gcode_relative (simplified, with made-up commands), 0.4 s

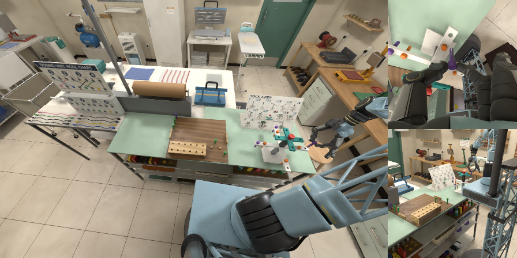R 541 -463 1146, -19 30 -93, -87 -49 1, 14, tips 0 -21 175, 30 101 175, 0 17 178, -30 95 176. Base. Camera 13 215 1848, 58 10 -81, 16 -99 0

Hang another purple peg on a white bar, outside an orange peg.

G91 G1 X8.2 Y-13.8 Z-15.2 A0.3 B0.1 C-6.3 S0.1
